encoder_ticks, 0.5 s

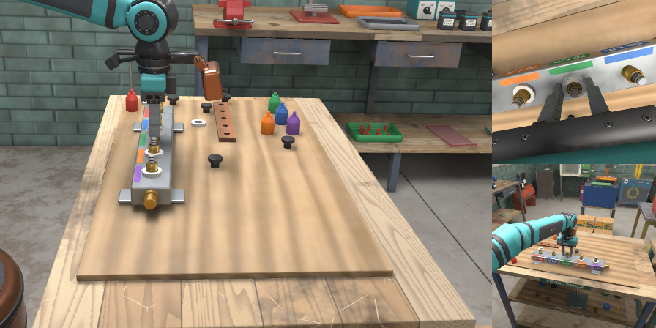R joints 11 2 100 0 78 -15, 664 -113 85, 0 0 -100, -7 100 0, 35. Camera 788 -1309 525, 5 92 -40, 100 -4 5
2169,2070,3189,2050,2931,1882,35

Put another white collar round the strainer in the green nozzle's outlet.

2169,2072,3201,2050,2916,1882,27
